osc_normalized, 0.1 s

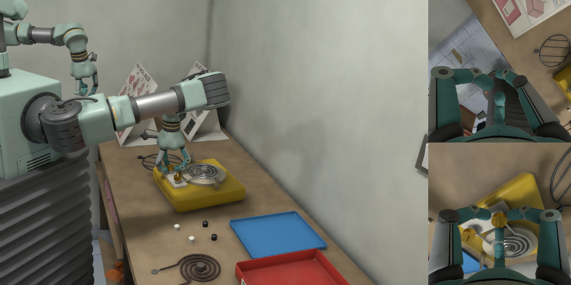R 479 -207 81, 0 0 -100, 100 -8 0, 32, tips 0 -24 132, 20 12 133, -21 12 132. L 536 217 239, 26 0 -97, 68 -71 18, 10, tips 0 -1 147, 16 -9 108, -17 -9 108. Base. Camera -585 -945 756, 81 44 -40, 50 -86 8

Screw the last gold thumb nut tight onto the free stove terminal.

[0.000, 0.000, 0.004, 0.001, 0.000, 0.285, 0.56, 0.000, 0.000, 0.000, 0.000, 0.000, 0.000, 0.000, 0.000, 0.000, 0.000, 0.000, 0.000, 0.000, 0.000, 0.000, 0.86, 0.000, 0.000, 0.000, 0.000, 0.000, 0.000, 0.000, 0.000, 0.000, 0.000, 0.000, 0.000]
